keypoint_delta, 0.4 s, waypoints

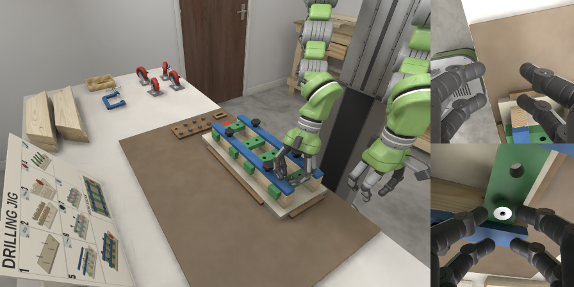R 206 511 499, -23 94 -26, 76 0 -65, 25, tips 19 -21 146, 18 21 146, -18 15 144, -18 -16 145. L 380 470 416, 0 100 0, -94 0 -34, 33, tips 19 24 147, 18 -25 147, -18 -24 147, -18 24 147. Base. Camera 1481, -1 61 79, 100 1 0

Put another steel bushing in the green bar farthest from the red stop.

R485468513496499503503500497t500500501i500501500m500505502r500495501 L500500500t500500500i500500500m500500499r500501500 B500500500
